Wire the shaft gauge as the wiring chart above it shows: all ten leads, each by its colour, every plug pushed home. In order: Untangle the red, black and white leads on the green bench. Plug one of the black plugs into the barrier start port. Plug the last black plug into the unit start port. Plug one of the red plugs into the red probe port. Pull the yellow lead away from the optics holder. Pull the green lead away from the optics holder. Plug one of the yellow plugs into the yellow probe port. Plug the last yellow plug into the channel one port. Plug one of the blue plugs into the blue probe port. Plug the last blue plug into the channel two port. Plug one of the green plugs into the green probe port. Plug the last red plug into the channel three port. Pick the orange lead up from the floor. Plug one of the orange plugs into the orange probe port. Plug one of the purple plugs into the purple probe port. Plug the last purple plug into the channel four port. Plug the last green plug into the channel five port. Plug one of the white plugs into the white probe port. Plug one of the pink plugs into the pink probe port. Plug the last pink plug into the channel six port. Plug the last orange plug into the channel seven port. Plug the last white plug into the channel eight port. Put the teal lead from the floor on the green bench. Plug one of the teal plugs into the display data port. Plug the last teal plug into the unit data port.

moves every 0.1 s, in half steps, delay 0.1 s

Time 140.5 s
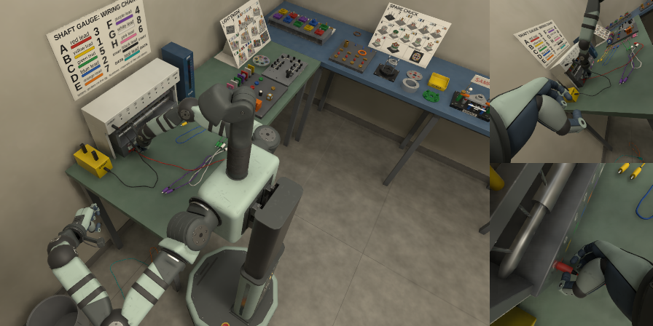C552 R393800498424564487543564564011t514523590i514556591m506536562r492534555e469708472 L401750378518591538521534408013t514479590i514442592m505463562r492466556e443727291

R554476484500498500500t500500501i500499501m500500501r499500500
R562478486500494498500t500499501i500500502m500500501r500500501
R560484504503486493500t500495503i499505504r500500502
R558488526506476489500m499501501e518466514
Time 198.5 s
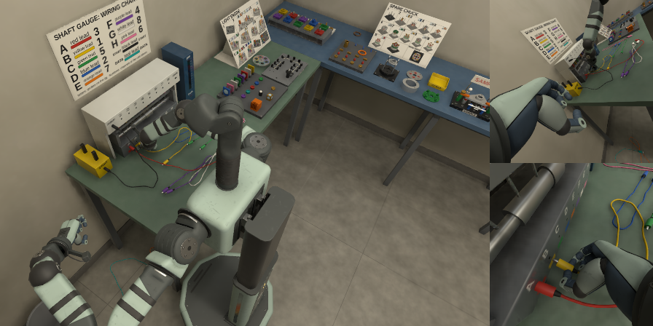C552 R400804505430571508555545570003t514527590i515547591m506538552r492536547e466712473 L393750367518591538522534409013t514479590i514442592m505463562r492466556e437727281

R495496505
R497498504
hold
hold
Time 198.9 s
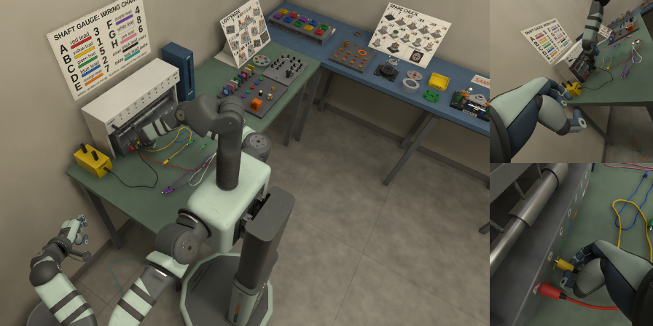C552 R399804505430571508555546570002t513527590i515547591m506538552r492536547e466713472 L394750367518591538522534409013t514479590i514442592m505463562r492466556e437727281

hold
R502494502t503517491i503485490
R503490505i503484490
R503488507
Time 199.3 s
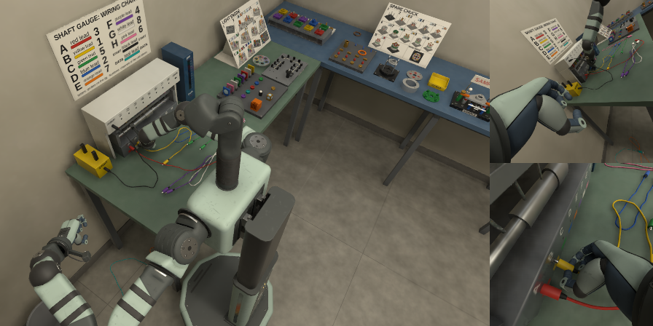C552 R399804506430571508555546570002t513528590i516548591m506538552r492536547e466713472 L394750367518591538522534409013t514479590i514442592m505463562r492466556e437727281

R503488507
R497488506
R493490507t504518490i503483489
R486490508
